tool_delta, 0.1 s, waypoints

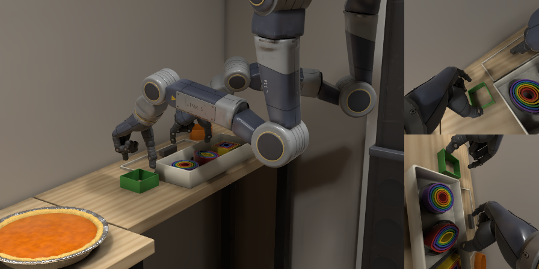R -34 539 1636, -3 89 46, -100 1 -7, 50, tips 15 3 125, 15 91 125, 7 43 74, -10 41 65, -22 40 58. L -157 540 1485, 6 100 7, 78 0 -62, 50, tips 15 -2 124, 15 -92 125, 6 -44 74, -10 -40 66, -21 -39 60. Base. Camera 611, 0 31 95, 100 1 0

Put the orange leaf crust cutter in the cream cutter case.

R412482545499505500501i500500500m500500499r500500501l501499502 L499500514500489500501t500500500i500500500m500500500r500500500l500499499 B499500500
